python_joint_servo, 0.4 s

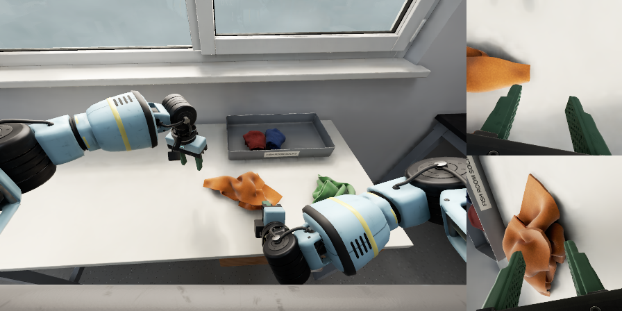R joints 91 27 -119 129 9 -94 26, 402 -97 850, 74 1 -67, -67 0 -74, 44. L joints 100 25 -93 79 -97 82 33, 555 140 896, 1 2 -100, 37 93 2, 50. Torso joints 463. Base. Head 0 48. Camera 156 0 1379, 67 0 -74, 0 -100 0
right.servo_j([1.589, 0.467, -2.071, 2.246, 0.150, -1.639, 0.459])
right.gripper.move(0.044)
left.servo_j([1.754, 0.442, -1.629, 1.383, -1.701, 1.432, 0.577])
left.gripper.move(0.050)
torso.move(0.463)
base.move(0.000, 0.000, 0.000)
head.move(0.001, 0.837)

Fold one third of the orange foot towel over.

right.servo_j([1.562, 0.450, -2.102, 2.204, 0.066, -1.646, 0.480])
right.gripper.move(0.040)
left.servo_j([1.768, 0.465, -1.682, 1.514, -1.810, 1.403, 0.465])
head.move(0.000, 0.836)
